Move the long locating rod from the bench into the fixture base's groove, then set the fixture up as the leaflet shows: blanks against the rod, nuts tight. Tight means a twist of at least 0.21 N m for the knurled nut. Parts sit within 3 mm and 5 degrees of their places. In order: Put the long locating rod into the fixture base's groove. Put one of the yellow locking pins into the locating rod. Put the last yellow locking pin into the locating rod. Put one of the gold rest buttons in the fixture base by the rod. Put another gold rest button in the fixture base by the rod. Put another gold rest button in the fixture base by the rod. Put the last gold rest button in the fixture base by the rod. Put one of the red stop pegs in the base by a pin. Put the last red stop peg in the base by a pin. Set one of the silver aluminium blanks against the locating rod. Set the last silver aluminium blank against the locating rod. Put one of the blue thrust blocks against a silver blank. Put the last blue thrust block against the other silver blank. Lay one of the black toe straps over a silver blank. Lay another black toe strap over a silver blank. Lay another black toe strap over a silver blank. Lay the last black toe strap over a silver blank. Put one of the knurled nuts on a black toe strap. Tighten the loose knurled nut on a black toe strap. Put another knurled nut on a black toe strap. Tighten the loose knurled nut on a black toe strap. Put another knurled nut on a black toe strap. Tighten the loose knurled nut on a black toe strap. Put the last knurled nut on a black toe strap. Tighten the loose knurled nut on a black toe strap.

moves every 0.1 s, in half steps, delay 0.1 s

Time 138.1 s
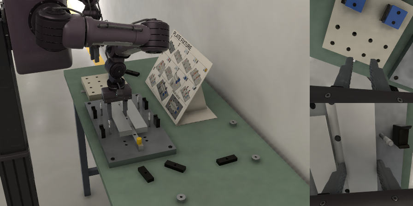C531 R459720599500600500406500467050e494614544 L426700689500600500560500420028e359600696

R493506512
R491512523
R490516529
R488512523500498500500
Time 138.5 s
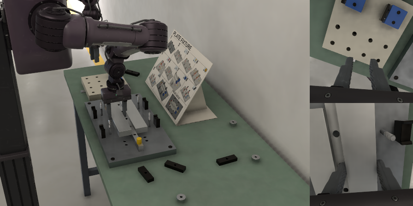C531 R458722602500600500406500466050e493616548 L426700689500600500560500420028e359600696

R491506515
R497502510
R502500504
R506496501
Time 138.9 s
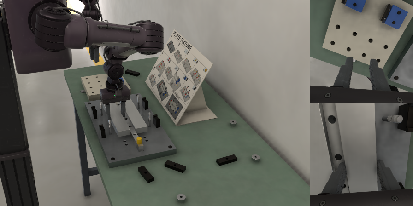C531 R457726606500600500406499465050e490618552 L426700689500600500560500420028e359600696

R506496501
hold
R504498500
R503500499
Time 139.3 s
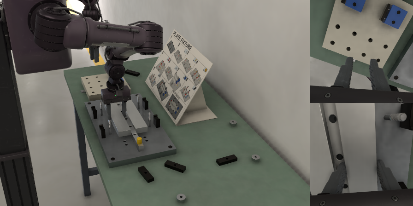C531 R457726607499600500406499467050e490618552 L426699689500600500560500420028e359600696

hold
hold
R503506499501498498510
R503506499501498498507
hold
